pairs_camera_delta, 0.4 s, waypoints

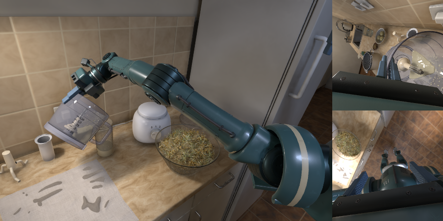R 497 -156 543, -9 85 52, 99 13 -4, 110. L -348 -33 715, -77 64 -1, 35 43 83, 6. Camera 1596, 9 -85 -52

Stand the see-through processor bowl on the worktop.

R: position x=+1 y=+0 z=+0 | L: position x=-2 y=+2 z=-5 rotation rx=+2.6 ry=+1.0 rz=-1.3 grip=-6
